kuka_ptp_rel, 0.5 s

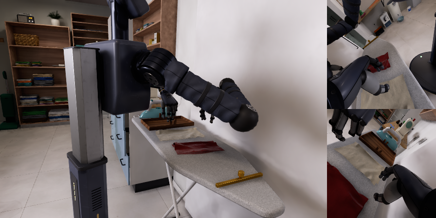R joints 46 46 -45 106 82 -74 -30, 490 -154 1006, 0 0 -100, 26 96 0, 48, tips 15 15 125, 23 78 125, 6 78 125, -10 40 66, -21 39 60. L joints 72 36 -86 125 86 -58 -21, 324 -5 1008, 0 0 -100, 27 96 0, 49, tips 15 -15 125, 24 -78 125, 6 -79 125, -10 -40 66, -21 -39 59. Torso joints 779. Base. Camera -367 -731 1289, 66 72 -23, 74 -67 3

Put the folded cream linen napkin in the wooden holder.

R: PTP_REL {A1 -0.04, A2 0.16, A3 0.14, A4 -0.18, A5 0.26, A6 0.01, A7 -0.32}
R: GRIP(48.2)
L: PTP_REL {A1 0.04, A2 -0.26, A3 -0.03, A4 -0.14, A5 -0.07, A6 -0.06, A7 0.16}
L: GRIP(48.9)
SET_base({forward 0.0, left 0.0, turn_left 5.79})
